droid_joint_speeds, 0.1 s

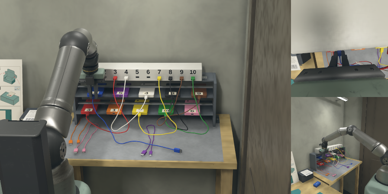R joints 7 53 14 63 -13 56 7, 741 5 157, 16 0 -99, 0 -100 0, 11. Torso joints 587. Camera -1127 -412 978, 91 9 -40, 9 -100 -3

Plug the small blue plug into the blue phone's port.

[-0.05, 0.02, -0.04, -0.04, -0.04, 0.04, 0.03, 0.76, 0.000]
